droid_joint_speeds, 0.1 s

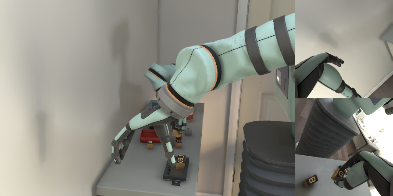R joints 61 38 -55 93 136 -105 -45, 396 -67 87, 0 0 -100, -75 66 0, 12, tips 13 22 104, 13 55 105, 6 38 52. L joints 44 123 -53 122 104 -37 37, 401 449 233, 0 0 -100, -100 0 0, 81, tips 13 10 103, 18 -89 104, 3 -90 105. Torso joints 270. Base. Camera 291 988 513, 19 -94 -28, -98 -20 0

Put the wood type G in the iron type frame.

[0.50, -0.99, -0.39, -0.84, 0.34, -0.62, -0.54, 1.00, 0.000, 0.000, 0.000, 0.000, 0.000, 0.000, 0.000, 0.000, 0.000, 0.00, 0.01, 0.00, 0.01, 0.00, 0.00, 0.01, 0.00, 0.000, 0.000, 0.000, 0.000, 0.000, 0.000, 0.000, 0.000, 0.000, 0.000, 0.000, 0.000, 0.00]
